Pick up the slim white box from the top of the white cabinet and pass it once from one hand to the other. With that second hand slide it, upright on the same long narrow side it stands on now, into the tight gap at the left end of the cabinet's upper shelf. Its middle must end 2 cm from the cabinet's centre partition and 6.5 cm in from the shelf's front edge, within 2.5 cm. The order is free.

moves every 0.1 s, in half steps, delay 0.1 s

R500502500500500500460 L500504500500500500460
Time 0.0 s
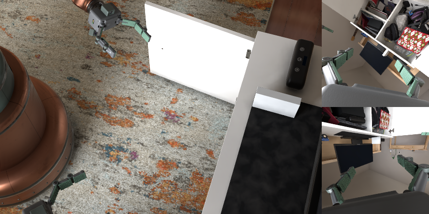C562 R452801348585507552448524582138e334756364 L468831482564507423572532562138e375758508

R503502503491496500460 L501508492504504500460
R509500509477488498460 L503514479513508501460
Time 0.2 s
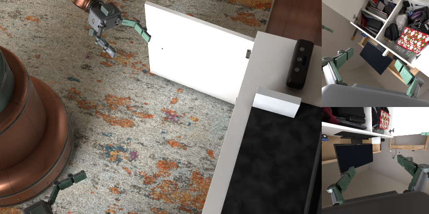C562 R452801348585507552448525582132e334756364 L468832481563508423572532562132e375758508

R520496518452476494460 L505526456529520498460
R531494527428462489460 L505542432550534496460
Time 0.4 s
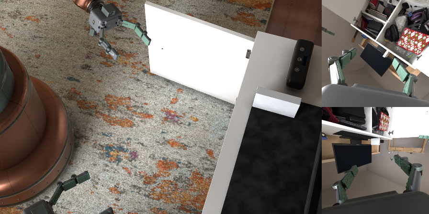C562 R453801348584510554446530578120e334756364 L468832480561511422573530561119e375758508

R537492534411450484460 L510552421570546490460
R538492537404440480460 L519556425585556482460
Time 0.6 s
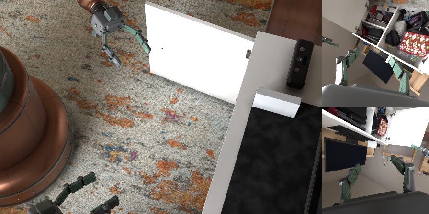C562 R456800352576523561437552558097e337754359 L469837472550526418582516555097e375759505

R540490538403432476500 L532550444594562472500
R540490538407426473500 L546542466596566462500
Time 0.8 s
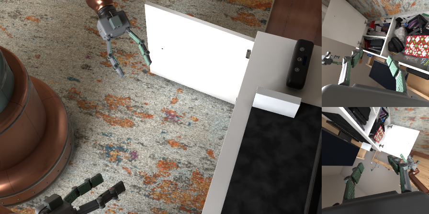C562 R460799355566537566433569528079e341752354 L471841466538544419591497542078e377758504

R541490536411420468500 L565530488595566455500
R538490537415416464500 L581518500593568450500
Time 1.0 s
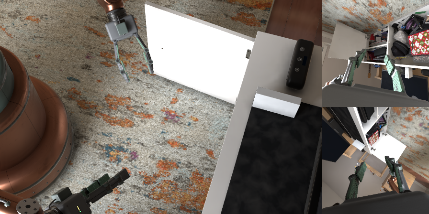C562 R462798357557546568435576503066e344751352 L474844465531557424595482526066e378758504

R541490536422414458500 L602504507589568444500
R542490539429412452500 L619490513586568440500
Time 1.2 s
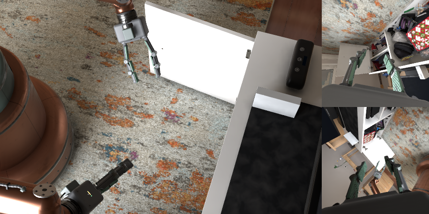C562 R466797361543560567451579462066e353746345 L483845465527574438592461493066e385757504

R545488540438410448500 L635474509582568436500
R546486543444408444500 L649458502581568434500
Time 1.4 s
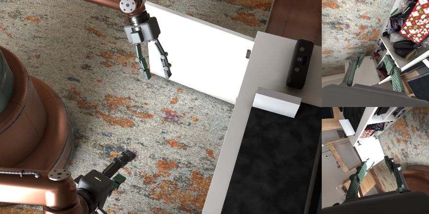C562 R469796364537565566469576443066e357744344 L490844465528581448584453472066e388757504

R549484542451406438500 L653444486575568431500
R550484545458404433500 L655432474571566431500
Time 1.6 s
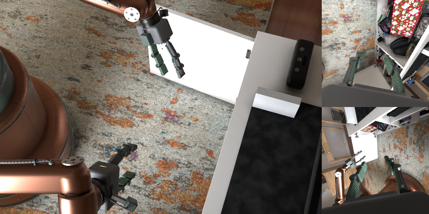C562 R474795368529571564506565425066e367739342 L506839465538585463560447440066e399754503

R552482546464404429500 L648422460566564433500
R553482548470406425500 L641414446563564434500
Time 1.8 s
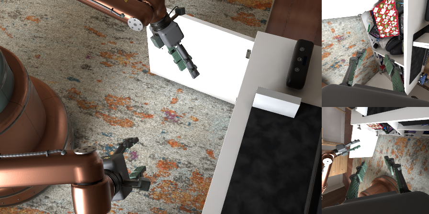C562 R478793372526573564539553424066e373736342 L519833462548583471537451421066e405752501

R553482548473408424500 L630408432560562435500
R551484547478412424500 L621402419558562436500
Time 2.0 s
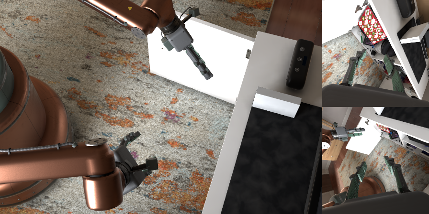C562 R483791376524572565568535435066e378733343 L530825457558578476513462408066e411749499

R544486540480424434500 L603404413552558440500
R534490531485440447500 L584410411547552445500
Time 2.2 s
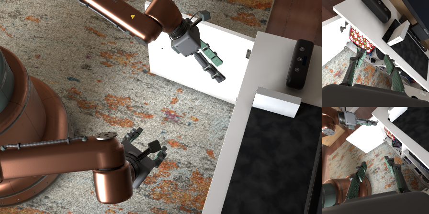C562 R486790379523571566583521448066e381732343 L537819451565573477496473404066e414748497

R524492520490462465500 L560430422538540456500
L538450440526530468500
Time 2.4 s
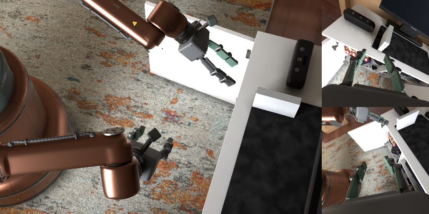C562 R489789382523571567594503465066e386729345 L545810442573564476475491403066e419744492

L523470464515518481500
R500502500499498497500
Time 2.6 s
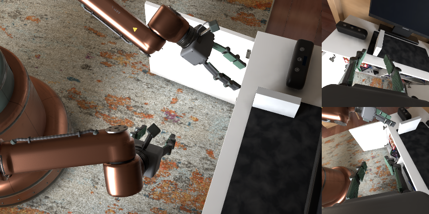C562 R489789382523571567594501467066e386729345 L547807439575561475470497405066e420743491

L505496494
hold
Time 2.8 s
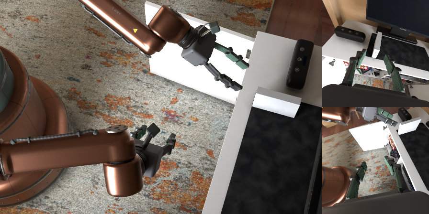C562 R489789382523571567595500468066e386729345 L548805438576559474467500405066e421743490

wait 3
L500504500
R500504500 L500506500
hold
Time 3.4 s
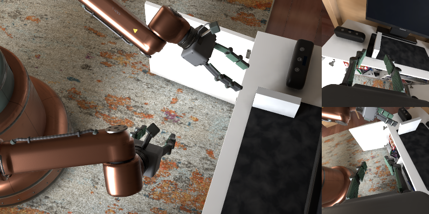C562 R489789382523571567595500468066e386729345 L548806438576559474467500405066e421743490

hold
hold
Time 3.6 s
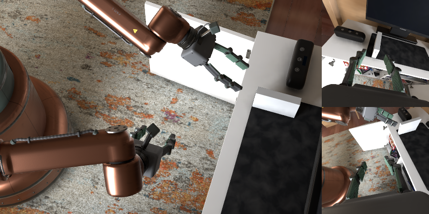C562 R489789382523571567595500468066e386729345 L548806438576559474468500405066e421743490

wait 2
R500500500
Re499506493 Le501510516
hold
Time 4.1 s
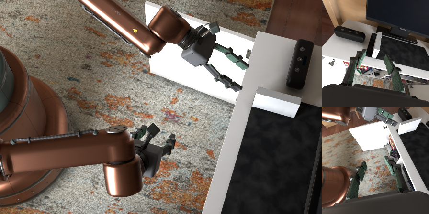C562 R489789382523571567595500468066e386729345 L548806438576559474468500405066e421743490

Re497518488 L502502501e499524522
Re495522487 Le499528522
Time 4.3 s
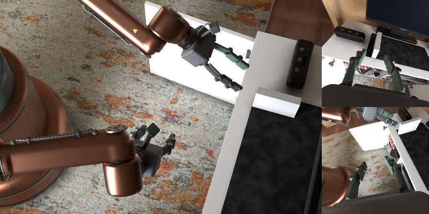C562 R489789382523571567595500468066e386730344 L548806438576559474468500405066e421744491

Re496528485 Le498536523
Re497530483 Le499538526
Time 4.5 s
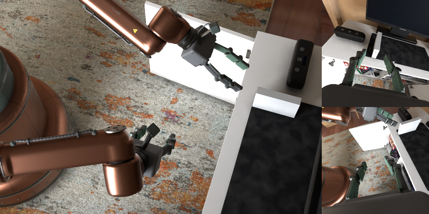C562 R489789382523571567595500468066e385731344 L548806438576559474468500405066e421745492

R500500500e498530481 L501500498e500540524
R500500500e498534481 Le501544527
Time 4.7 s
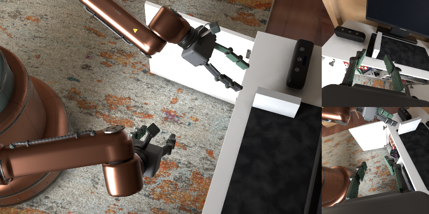C562 R489789382523571567595500468066e385735342 L548806438576559474468500405066e421750495

Re498538479 L500500500e501546527
Re499540478 Le504550526
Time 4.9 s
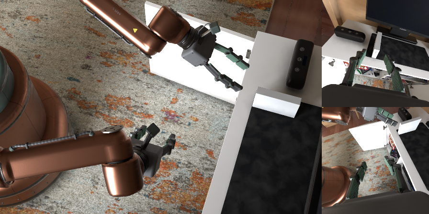C562 R489789382523571567595500468066e385737342 L548806438576559474468500405066e421752495

Re499544478 Le504552526
Re502546477 Le506554525
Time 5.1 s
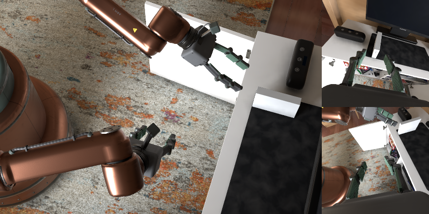C562 R489789382523571567595500468066e384742339 L548806438576559474468500405066e421758498

R500500500e503548475 Le509556524
Re504548476 Le512558523
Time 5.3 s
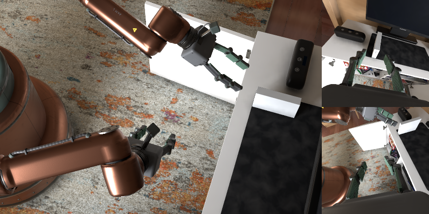C562 R489789382523571567595500468066e384746337 L548806438576559474468500405066e422763500

Re507548475 Le512558523
R500500500e509548476 Le512558521
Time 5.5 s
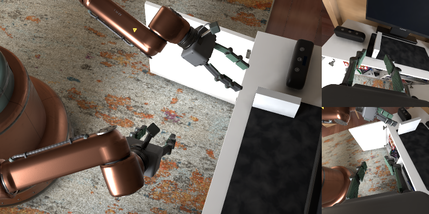C562 R489789382523571567595500467066e384749336 L548806438576559474468500405066e422765501

Re511548476 Le514558517
Re513548477 Le517556516
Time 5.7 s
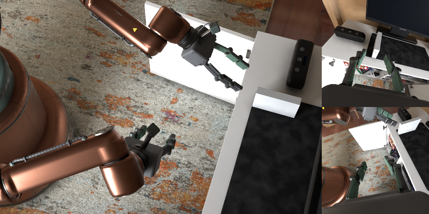C562 R489789382523571567595500467066e385755334 L548806438576559474467500405066e423773503

Re513548477 Le518556515
Re514546478 Le518556513
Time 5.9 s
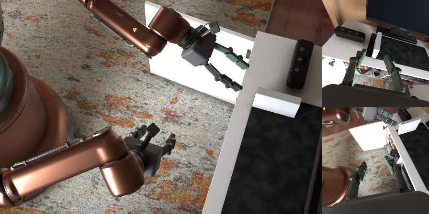C562 R490789382523571567595500467066e386759332 L548806438576559474468500405066e425777504

Re517546477 Le519554511
Re517544477 Le521554512
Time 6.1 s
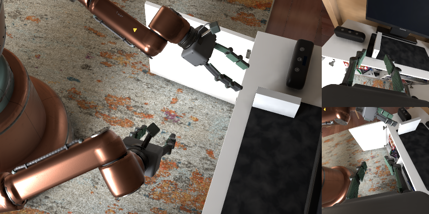C562 R489789382523571567595500468066e386761331 L548806438576559474467500405066e425780505

Re519544478 Le522554510
Re521544479 Le524554509
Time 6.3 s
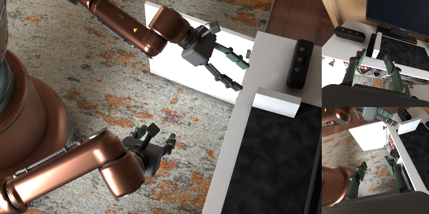C562 R489789382523571566595500467066e388767328 L548806438576559474468500405066e427787506

Re523546479 Le525554507
Re523544478 Le528554506
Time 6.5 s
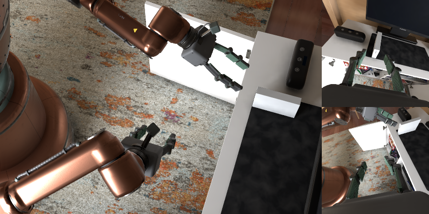C562 R490789382523571567595500467066e389769328 L548806438576559474468500405066e428789506

Re525544479 Le529554504
Re527544479 Le530552503
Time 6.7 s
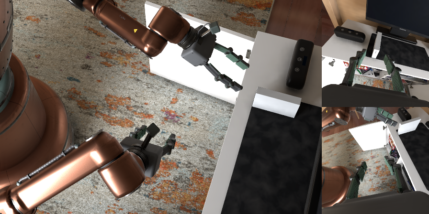C562 R489789382523571567595500467066e391776325 L548806438576559474467500405066e431796507

Re529542480 Le530552501
Re529542480 Le531550499
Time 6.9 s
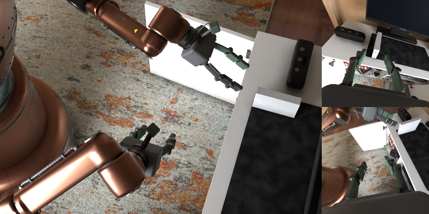C562 R489789382523571567595500467066e392778324 L548806438576559474468500405066e432798507

Re531540481 Le533550500
Re531540481 Le534550498
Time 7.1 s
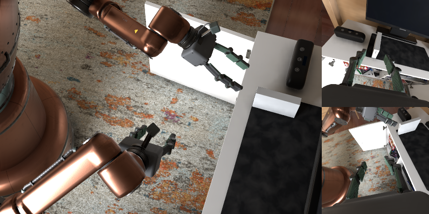C562 R489789382523571567595500467066e394781323 L548806438576559474467500405066e435802507

R500504500e533540480 L500502500e537548497
Re530534483 L500504500e533544495
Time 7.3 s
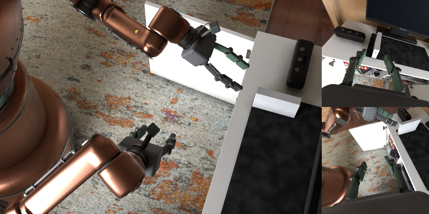C562 R490789382523571567595500467066e396785321 L548806438576559474467500405066e437807507

Re528528486 Le530536496
Re525522487 Le527530495
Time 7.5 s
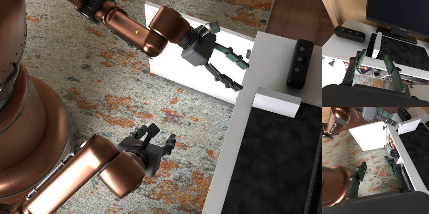C562 R489789382523571567595500467066e398789320 L548806438576559474467500405066e439811507

Re522518490 Le524524496
Re519516491 L500504500e521522497
